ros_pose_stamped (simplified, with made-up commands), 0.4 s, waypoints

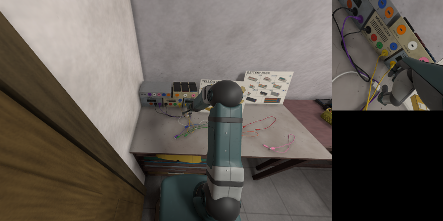R 654 8 48, 6 -12 -99, 99 15 4, 16, tips 17 25 106, 17 69 108, 6 44 74. Base. Camera 19 176 757, 68 3 -74, 4 -100 0
pose: {position: {x: 0.6538, y: 0.0076, z: 0.0480}, orientation: {x: 0.651, y: 0.756, z: -0.023, w: 0.062}}
gripper: {position: 0.0165}
thumb: {thumb_x: 0.0173, thumb_y: 0.0249, thumb_z: 0.1062}
index: {index_x: 0.0171, index_y: 0.0692, index_z: 0.1079}
middle: {middle_x: 0.0064, middle_y: 0.0436, middle_z: 0.0739}
base: {forward: 0.0000, left: 0.0000, turn_left: 0.000}

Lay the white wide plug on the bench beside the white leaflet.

pose: {position: {x: 0.6517, y: -0.0077, z: 0.0311}, orientation: {x: 0.758, y: 0.650, z: 0.031, w: -0.027}}
gripper: {position: 0.0162}
thumb: {thumb_x: 0.0172, thumb_y: 0.0247, thumb_z: 0.1062}
index: {index_x: 0.0171, index_y: 0.0693, index_z: 0.1079}
middle: {middle_x: 0.0064, middle_y: 0.0430, middle_z: 0.0740}
base: {forward: 0.0001, left: 0.0000, turn_left: 0.000}
